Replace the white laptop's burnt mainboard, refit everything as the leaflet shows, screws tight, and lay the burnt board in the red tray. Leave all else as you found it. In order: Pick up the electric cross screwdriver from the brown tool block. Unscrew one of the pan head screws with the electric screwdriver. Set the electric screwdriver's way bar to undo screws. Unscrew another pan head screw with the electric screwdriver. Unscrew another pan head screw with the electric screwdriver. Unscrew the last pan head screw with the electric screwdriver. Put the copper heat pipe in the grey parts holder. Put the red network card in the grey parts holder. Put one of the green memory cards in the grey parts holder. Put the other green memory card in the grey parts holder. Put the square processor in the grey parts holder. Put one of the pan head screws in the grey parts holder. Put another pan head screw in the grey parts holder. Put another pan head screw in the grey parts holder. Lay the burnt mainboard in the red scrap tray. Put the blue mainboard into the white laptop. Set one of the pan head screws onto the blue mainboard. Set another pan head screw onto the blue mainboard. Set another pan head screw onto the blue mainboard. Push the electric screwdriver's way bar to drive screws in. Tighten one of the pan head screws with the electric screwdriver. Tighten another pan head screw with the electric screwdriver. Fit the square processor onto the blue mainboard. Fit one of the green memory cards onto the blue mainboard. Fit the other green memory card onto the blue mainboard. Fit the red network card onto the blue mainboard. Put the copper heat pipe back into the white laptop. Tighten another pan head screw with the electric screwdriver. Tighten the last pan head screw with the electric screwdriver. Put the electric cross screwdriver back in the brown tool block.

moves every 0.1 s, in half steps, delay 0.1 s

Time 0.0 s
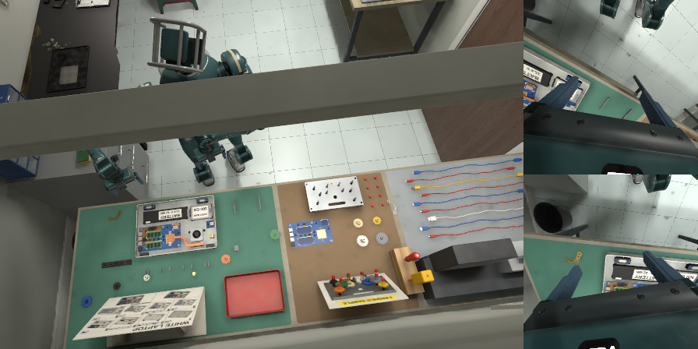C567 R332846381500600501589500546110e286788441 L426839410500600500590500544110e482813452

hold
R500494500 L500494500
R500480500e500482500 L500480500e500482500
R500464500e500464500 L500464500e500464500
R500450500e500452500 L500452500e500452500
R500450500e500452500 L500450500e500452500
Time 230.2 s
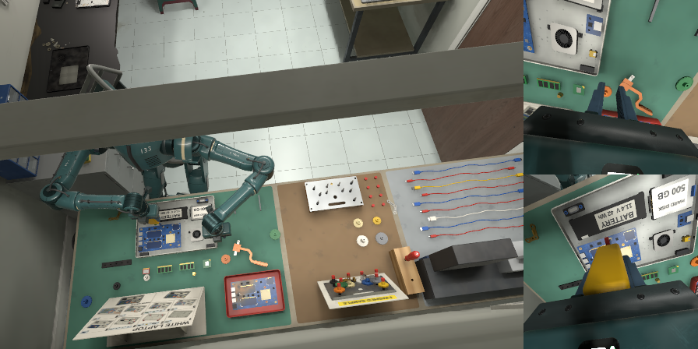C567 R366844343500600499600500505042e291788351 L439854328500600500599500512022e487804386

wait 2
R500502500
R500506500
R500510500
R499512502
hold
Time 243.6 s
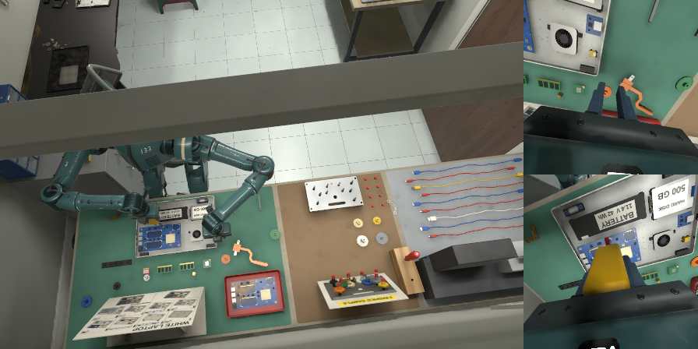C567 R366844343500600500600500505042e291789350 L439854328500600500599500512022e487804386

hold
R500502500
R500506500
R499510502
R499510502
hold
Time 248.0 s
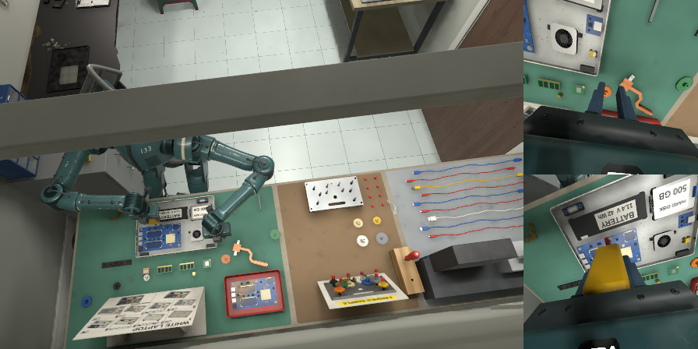C567 R366845343500600499600500506042e291790350 L439854328500600500599500512022e487804386

R499506502
R499510502
R499514502
R500516500
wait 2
R497518501
hold
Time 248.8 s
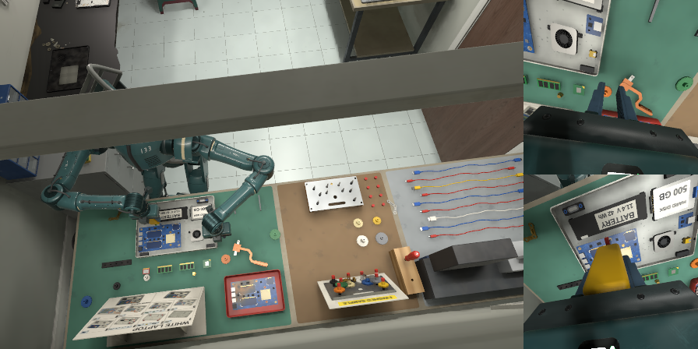C567 R366845343500600499600500506042e291790350 L439854328500600500599500512022e487804386

hold
R500516500
hold
hold
hold
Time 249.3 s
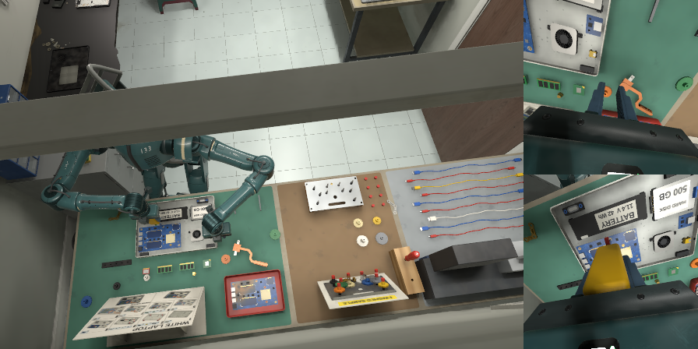C567 R366845343500600499600500506042e291790350 L439854328500600500599500512022e487804386

hold
hold
hold
R497518501
hold
hold
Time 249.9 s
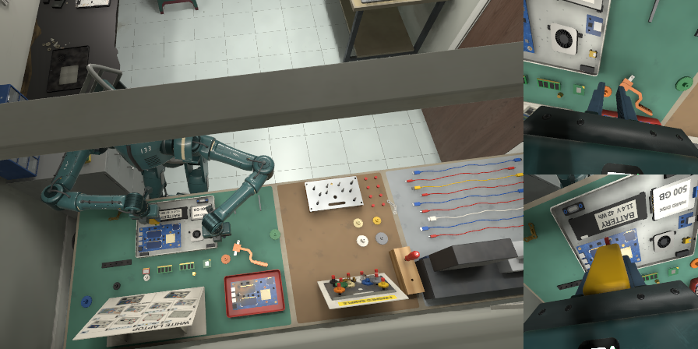C567 R366845343500600499600500506042e291790350 L439854328500600500599500512022e487804386

R500516500
hold
hold
hold
R497508501
R497500501
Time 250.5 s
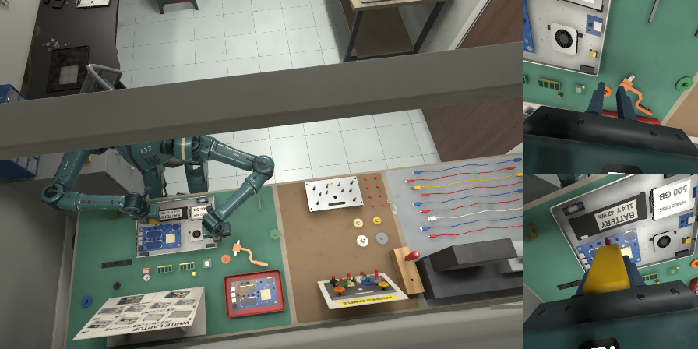C567 R366845343500600499600500506042e291790350 L439854328500600500599500512022e487804386

R499494502
R499490502
hold
hold
hold
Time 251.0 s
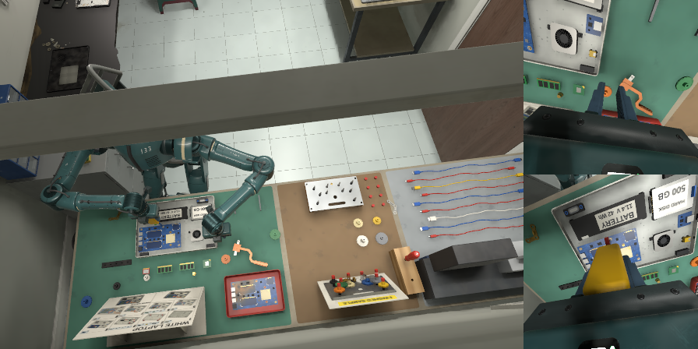C567 R366844344500600500600500505042e291790350 L439854328500600500599500512022e487804386

hold
R500502500
R500506500
R500510500
R500510500
hold
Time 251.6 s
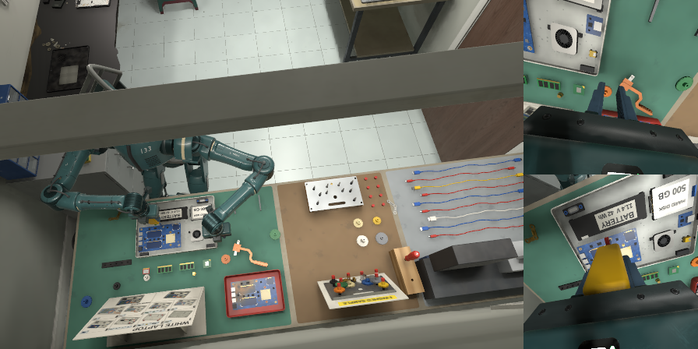C567 R366845343500600499600500505042e291790350 L439854328500600500599500512022e487804386

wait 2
R499506502
R499510502
R500514500
hold
R499516502
hold
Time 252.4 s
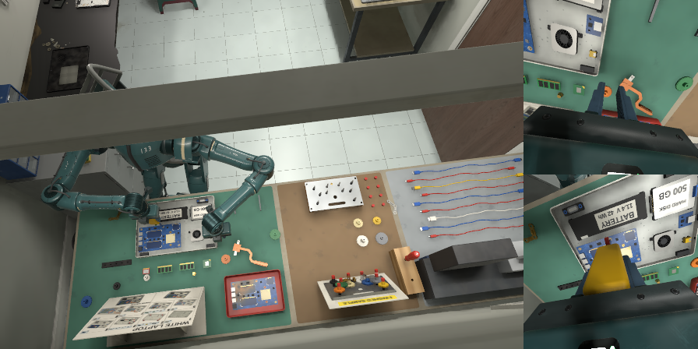C567 R366845343500600499600500506042e291790350 L439854328500600500599500512022e487804386

hold
hold
hold
hold
hold
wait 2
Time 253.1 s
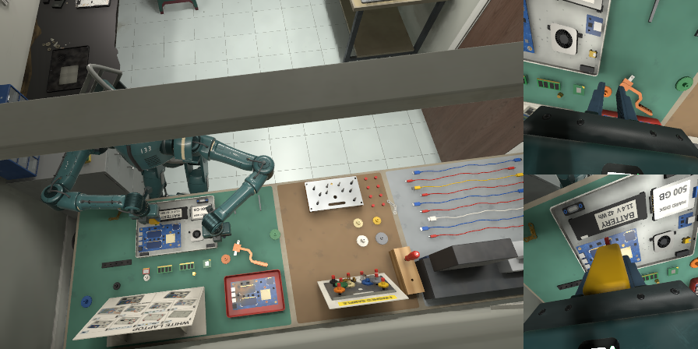C567 R366845343500600499600500506042e291790350 L439854328500600500599500512022e487804386

hold
hold
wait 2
R498518499
hold
hold
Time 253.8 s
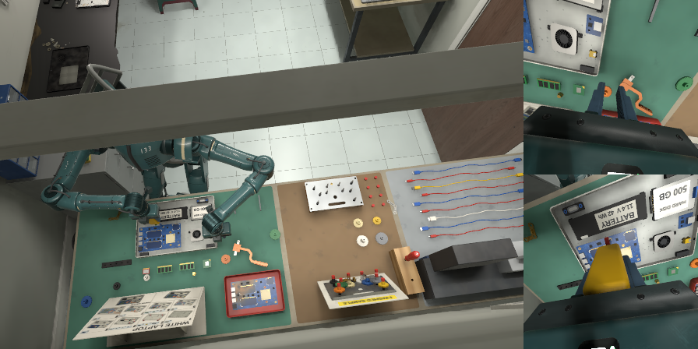C567 R366845343500600499600500507042e291790350 L439854328500600500599500512022e487804386

R499518502
hold
hold
R500512500
R498506499
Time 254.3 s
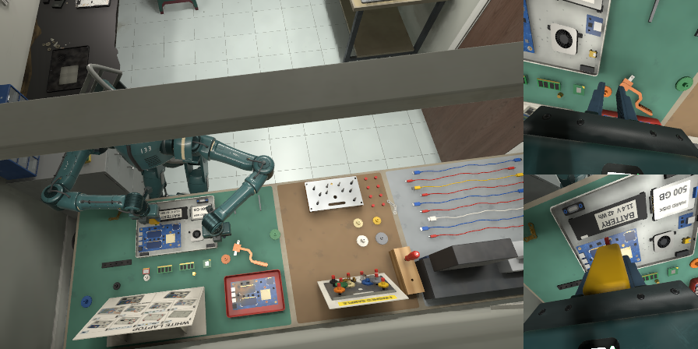C567 R366845343500600499600500507042e291790350 L439854328500600500599500512022e487804386

R499494502
R499482502
R499476502
R500480500
R500488500
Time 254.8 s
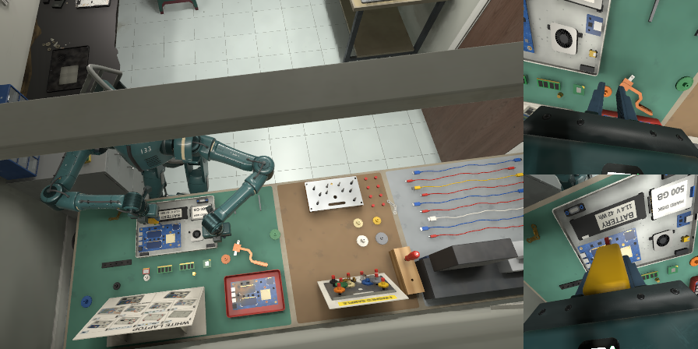C567 R366842344500600500600500505042e291789350 L439854328500600500599500512022e487804386

hold
R500498500
hold
R497498501
R484496499
R463492497
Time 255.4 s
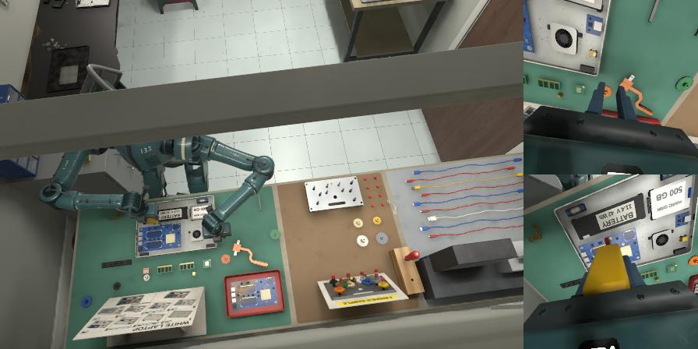C567 R365841344500600500600500505042e291789351 L439854328500600500599500512022e487804386

R435488492
R414486491
R406490491
R415496493
R441506494
